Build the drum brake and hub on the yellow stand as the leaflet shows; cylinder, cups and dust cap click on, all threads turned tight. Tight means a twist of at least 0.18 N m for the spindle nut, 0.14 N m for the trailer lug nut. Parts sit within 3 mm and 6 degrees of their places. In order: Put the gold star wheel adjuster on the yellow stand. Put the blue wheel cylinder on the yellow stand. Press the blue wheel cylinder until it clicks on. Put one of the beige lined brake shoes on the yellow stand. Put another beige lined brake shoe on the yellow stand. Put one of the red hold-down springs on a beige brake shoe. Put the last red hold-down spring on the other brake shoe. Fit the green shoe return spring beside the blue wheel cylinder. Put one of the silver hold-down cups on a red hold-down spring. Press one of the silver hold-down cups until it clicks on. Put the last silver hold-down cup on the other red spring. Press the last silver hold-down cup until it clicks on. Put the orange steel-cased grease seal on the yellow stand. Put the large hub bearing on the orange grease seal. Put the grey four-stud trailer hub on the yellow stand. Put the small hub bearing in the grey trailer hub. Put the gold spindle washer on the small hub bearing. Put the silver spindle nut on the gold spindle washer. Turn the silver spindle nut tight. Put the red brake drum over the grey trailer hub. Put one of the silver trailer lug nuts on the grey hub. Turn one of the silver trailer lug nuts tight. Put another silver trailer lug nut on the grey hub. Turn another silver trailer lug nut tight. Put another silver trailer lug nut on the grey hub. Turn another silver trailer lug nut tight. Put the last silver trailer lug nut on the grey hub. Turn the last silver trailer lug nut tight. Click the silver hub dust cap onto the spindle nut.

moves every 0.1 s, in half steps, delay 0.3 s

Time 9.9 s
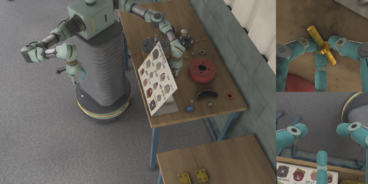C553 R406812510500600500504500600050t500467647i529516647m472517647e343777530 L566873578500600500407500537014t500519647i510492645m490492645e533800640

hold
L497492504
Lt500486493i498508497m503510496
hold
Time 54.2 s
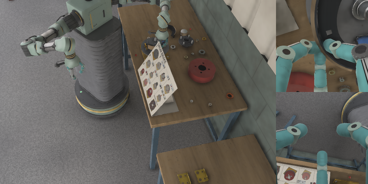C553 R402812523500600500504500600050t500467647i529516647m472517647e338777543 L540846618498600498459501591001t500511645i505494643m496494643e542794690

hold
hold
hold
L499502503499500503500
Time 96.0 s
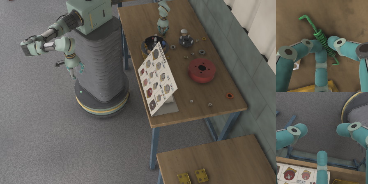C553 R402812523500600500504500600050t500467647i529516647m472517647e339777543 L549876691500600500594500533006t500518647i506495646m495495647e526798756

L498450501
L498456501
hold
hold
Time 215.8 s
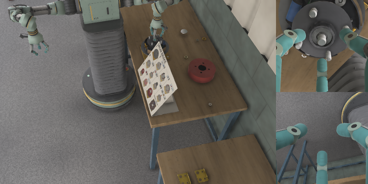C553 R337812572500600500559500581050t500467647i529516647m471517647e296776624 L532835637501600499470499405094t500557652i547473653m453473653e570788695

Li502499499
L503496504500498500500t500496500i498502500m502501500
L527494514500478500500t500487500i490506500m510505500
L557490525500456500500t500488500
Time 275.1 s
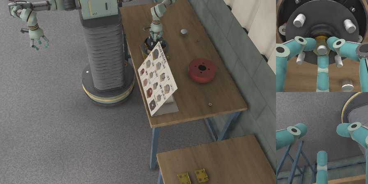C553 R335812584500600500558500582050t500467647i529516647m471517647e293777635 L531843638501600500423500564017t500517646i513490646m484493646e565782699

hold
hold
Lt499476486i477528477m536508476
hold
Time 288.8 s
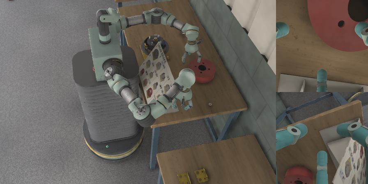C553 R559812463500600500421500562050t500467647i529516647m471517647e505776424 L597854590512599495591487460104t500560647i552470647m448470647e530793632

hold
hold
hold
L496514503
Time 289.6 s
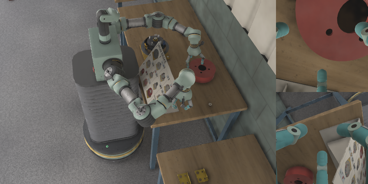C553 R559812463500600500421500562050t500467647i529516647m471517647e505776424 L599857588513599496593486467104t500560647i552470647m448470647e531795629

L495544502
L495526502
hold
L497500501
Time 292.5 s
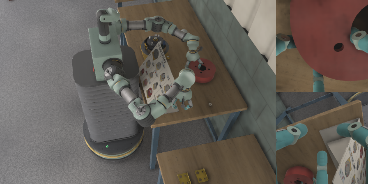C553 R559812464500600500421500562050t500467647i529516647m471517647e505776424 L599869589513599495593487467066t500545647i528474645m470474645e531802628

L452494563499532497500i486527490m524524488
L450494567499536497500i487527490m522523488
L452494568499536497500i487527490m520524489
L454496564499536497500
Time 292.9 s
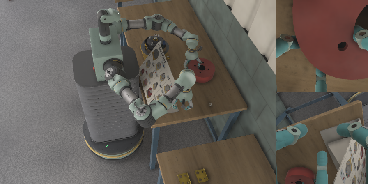C553 R559813463500600500421500562050t500467647i529516647m471517647e505776424 L596869592512599494590487457065t500551646i525478645m469480645e530802635

L454496564499534497500i488527490m519524489
L453496564499534497500i489528490m518524489
L453496566498536499500
L453496566498536499500i491528490m516524490
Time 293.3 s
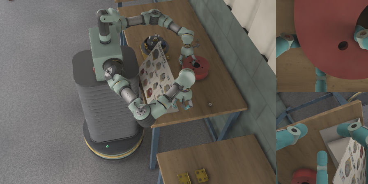C553 R559812464500600500421500562050t500467647i529516647m471517647e505776424 L589869602510599492579487440065t500552646i527479645m470480645e525801647

L456494563496534498500
L460494556497530496500i492528491m514524491
L471496542497520496500
L484496523498508499500i493529491m513524491
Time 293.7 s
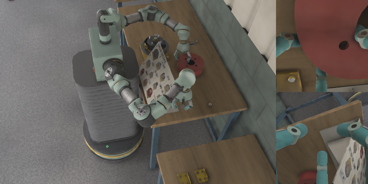C553 R559812463500600500421500562050t500467647i529516647m471517647e505776424 L583869612508599490565487425065t500553646i528480645m470481645e519800658

L494494508498500499500i493528491m512525491
hold
L498496504i493527492m511527491
hold
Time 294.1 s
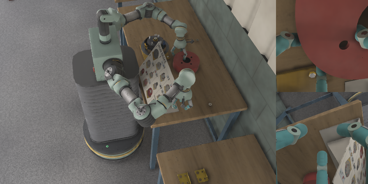C553 R559812464500600500421500562050t500467647i529516647m471517647e505776424 L578869619507599489555487418066t500553646i528481645m470482645e515799664

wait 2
Re501490503
Re496482503
Re494474504
Re494474504
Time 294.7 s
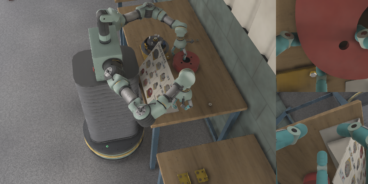C553 R559812464500600500421500562050t500467647i529516647m471517647e505776424 L578869619507599490556488418066t500553646i529481645m470481645e515799664

Re491468505
Re491468505
Re490464506
Re491462509
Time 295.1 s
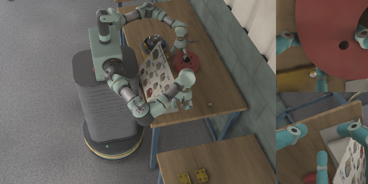C553 R559812464500600500421500562050t500467647i529516647m471517647e504773424 L578869619507599490556488418066t500553646i529481645m470481645e515799664

Re491462509
hold
Re499480506
hold
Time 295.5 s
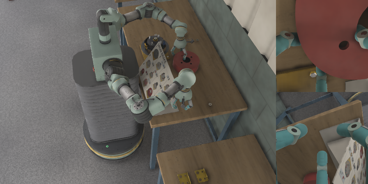C553 R559812464500600500421500562050t500467647i529516647m471517647e501766425 L578869619507599490556488418066t500553646i529481645m470481645e515799664

hold
hold
R497464510496484494500t500499500i501501500m499500500e506486510 L497494501t500462491i491523493m514523491
R499434520494468490500t500490500i508505500m492504500e510476516 L497492501t500482498i495510497m507508497
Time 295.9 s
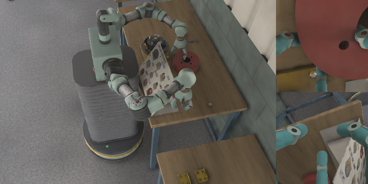C553 R559812464500600500421500562050t500467647i529516647m471517647e500764425 L578869619507599490556488418066t500553646i529481645m470481645e515799664

R506420552490452484500t500482500i515509500m485509500e527472526 L496482503t500501500i501500500m499500500
R515430583489442481500t500476500i521512500m479512500e545476535 L496470503t500502500i501500500m498500500
R522456611491438478500t500475500i523513500m477513500e560480542 L496446503t500503500i502500500m497500500
R528478622493436477500t500480499i519511499m481511499 L497430501496502498500t500503500i503499500m496499500
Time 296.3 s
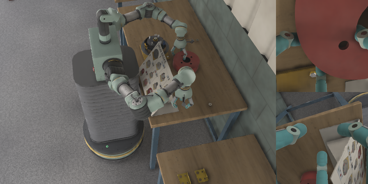C553 R559808465503600498417503555055t500464647i531518647m470518647e500762426 L578869619507599490556488418066t500553646i529481645m471480645e515799664

R531492628498436477500t500488499m488507499 L497416501486508491500t500508500i515493501m486493501
R530498630500436478500 L496412503477518484500t500510500i520490501m481491501
R531498633502436477500 L502420510460528476500t500505501
R529498634503436475500 L506436514449538473500t500499500i509496500
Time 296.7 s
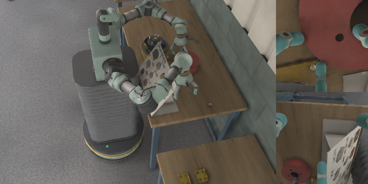C553 R564799483518598496403518518119t500432647i558534647m442533647e511757434 L578860619508599488555485418075t500558646i532479645m467479645e514793666

R531498633507436477500 L521464521440542473500t500495500i504499500
R530498630509436478500 L534488525436544476500m498499500
R530498621510440478500 L539514525438540481500
R531498610511444481500 L535528519443538486500
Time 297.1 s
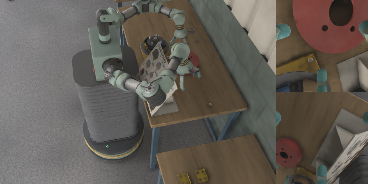C553 R570799503529596504406529486125t500429646i561535646m439535647e518755441 L579848619515593468541464416104t500565646i550470647m450471646e508794673

R530502608513444482500e544514543 L523528511455530487500
R530508612515442483500 L511514505473518491500
R530520617518438482500
R531530619519436483500
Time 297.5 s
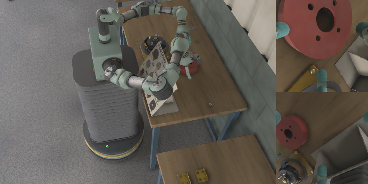C553 R577799528537590523423543452126t500429646i561535646m439535647e528756451 L586849623511570430513429431104t500561646i551470647m448470646e509807670

R534542619521436484500
R534546619522436486500
R536554615523436489500
R534564610524436492500
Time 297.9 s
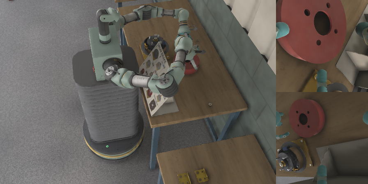C553 R582803549533584544450555433126t500429646i561535646m439535647e537764459 L587850623509564424508423436104t500561646i551470647m448470646e510808669

R532578600524436492500
R528592589525438494500
R522596570524444496500
R514592549521452499500 L496498498
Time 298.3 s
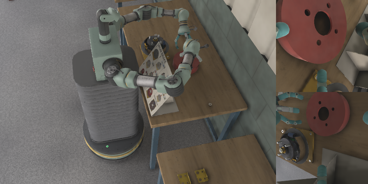C553 R587811567519576562477565427126t500429646i561535646m439535647e545774467 L587850623509564424508423436104t500561646i551470647m448470646e510808669

R508568530514466498500
R502538514
R498512504
hold
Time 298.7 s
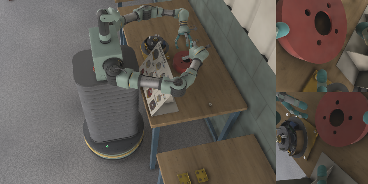C553 R591827581496567574502574433126t500429646i561535646m439535647e552792479 L587850623509564424508423436104t500561646i551470647m448470646e510808669

hold
hold
hold
hold
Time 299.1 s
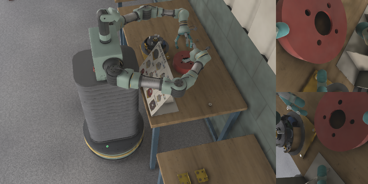C553 R592832583491564576508577436126t500429646i561535646m439535647e553797482 L587850623509564424508423436104t500561646i551470647m448470646e510808669

L495496496
R497498496
hold
hold
hold
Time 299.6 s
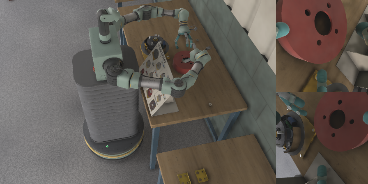C553 R592832583491564576508577436126t500429646i561535646m439535647e553797482 L587850623509564424508423436104t500561646i551470647m448470646e510808669

hold
Re503478508 Le509500491
Re503458508 Le509500491
Re500440509
Re500440513
Re500444518
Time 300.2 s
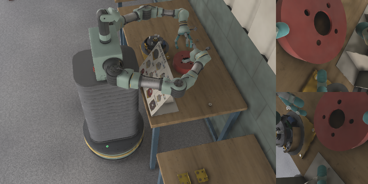C553 R592832582491564576508577436126t500429646i561535646m439535647e553796482 L587850623509564424508423436104t500561646i551470647m448470646e510808669

Re499450520
R498496499500500500500e498450523
Re498450528
Re496448531 L497496496
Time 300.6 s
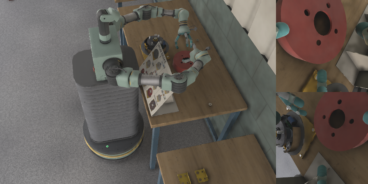C553 R592832582491564576508577436126t500429646i561535646m439535647e553786483 L587850623509564424508423436104t500561646i551470647m448470646e510808669

Re496454531
Re495458533
Re494460535
Re494462539
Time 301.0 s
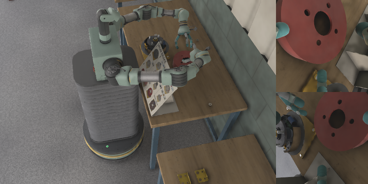C553 R592832582491564576508577436126t500429646i561535646m439535647e551774487 L587850623509564424508423436104t500561646i551470647m448470646e510808669

Re493462541
Re495472538
hold
hold
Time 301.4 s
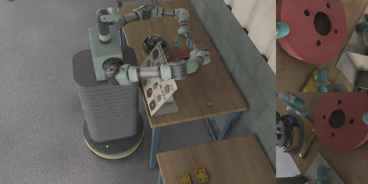C553 R592832582491564576508577436126t500429646i561535646m439535647e550768491 L587850623509564424508423436104t500561646i551470647m448470646e510808669

hold
hold
Lt500484500i512493500m489494500
Lt500468501
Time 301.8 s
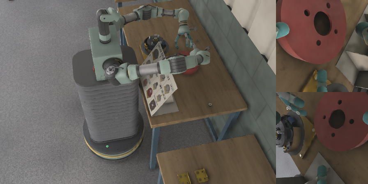C553 R592832582491564576508577436126t500429646i561535646m439535647e549763495 L587850623509564424508423436104t500561646i551470647m448470646e510808669

Lt500474503
Lt500465493
Lt500459477
Lt500461472
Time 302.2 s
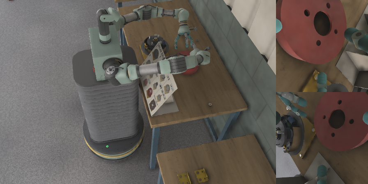C553 R592832582491564576508577436126t500429646i561535646m439535647e549763495 L587850623509564424508423436104t500538648i562464647m439465647e510808669

Lt500471473
Lt500479478
Lt500484484
Lt500491492
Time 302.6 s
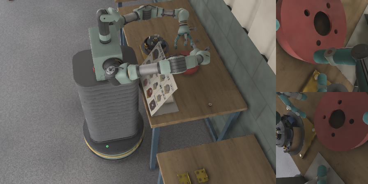C553 R592832582491564576508577436126t500429646i561535646m439535647e549763495 L587850623509564424508423436089t500487620i563463647m438464646e510808669

Lt500496497
Lt500500497
hold
Lt500500497
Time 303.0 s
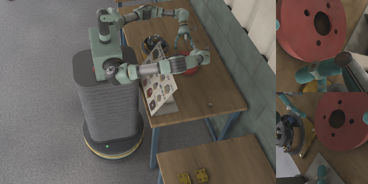C553 R592832582491564576508577436126t500429646i561535646m439535647e549763495 L587850623509564424508423436100t500471605i563463647m438464646e510808669

Rt500524500i502501500m498501500 Lt500500498
Rt500541501
Rt500532503
Rt500536493
Rt500542478
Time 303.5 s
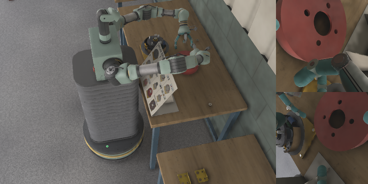C553 R592832582491564576508577436113t500452648i563536646m437536647e549763495 L587850623509564424508423436100t500472601i563463647m438464646e510808669

Rt500540472 Lt500500501
Rt500530473
Rt500522478
Rt500517482
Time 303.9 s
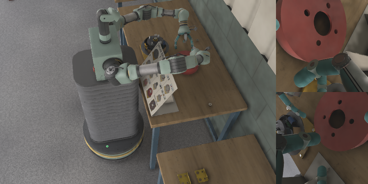C553 R592832582491564576508577436083t500503629i563536646m437536647e549763495 L587850623509564424508423436100t500472601i563463647m438464646e510808669

Rt500510490
Rt500505496
Rt500500498 Lt500500499
Lt500500498
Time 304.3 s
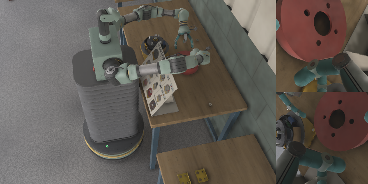C553 R592832582491564576508577436100t500528605i563536646m437536647e549763495 L587850623509564424508423436099t500472602i563463647m438464646e510808669

Rt500499497
R497502496 L496500498
R497520496 L496510498
R497542496e516546499 L495522497t500500501
R496560498e520566492 L495534496
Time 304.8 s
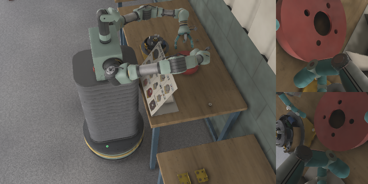C553 R592832582491564576508577436100t500528601i563536646m437536647e549763495 L587850623509564424508423436100t500472600i563463647m438464646e510808669

R499568497e520576490 L497538496t500500501
R499570497t500500501e519582489 L497540496t500500501
R497570496e517582493 L497540496t500500501
R496572498t500501501e512578497 L496538489
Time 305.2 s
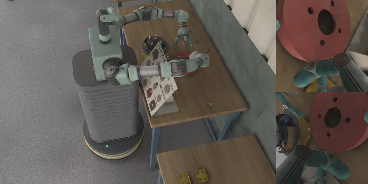C553 R592840582490564576508577436100t500528601i563536646m437536647e551768493 L587854623509564424508423436100t500472601i563463647m438464646e510810668

R496570498 L497536483
R497570501 L500526473
R496566505 L501514465t500500499
R492552525t500499499 L502504459t500500498
